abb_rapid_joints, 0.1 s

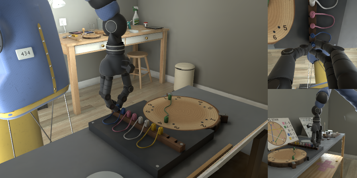R joints 138 17 -128 128 -49 24 -52, 567 -43 42, 1 -3 -100, -41 -91 3, 0, tips 0 -11 175, 15 15 178, -15 -1 175. Torso joints 481. Camera 958 -666 397, -43 82 -38, 89 46 -1
MoveAbsJ [137.7,17.5,-128.2,128.4,-49.1,23.7,-52.1], vmax, fine, tool0;
g_MoveTo 0.0;
Set_thumb [0.0,-10.8,174.8];
Set_index [15.2,15.1,177.9];
Set_middle [-15.2,-1.3,174.6];
Set_torso [481.1];

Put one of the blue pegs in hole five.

MoveAbsJ [139.1,17.6,-127.9,128.0,-49.1,25.5,-52.3], vmax, fine, tool0;
Set_thumb [0.0,10.8,163.0];
Set_index [15.2,-6.1,168.9];
Set_middle [-15.2,-13.4,167.6];
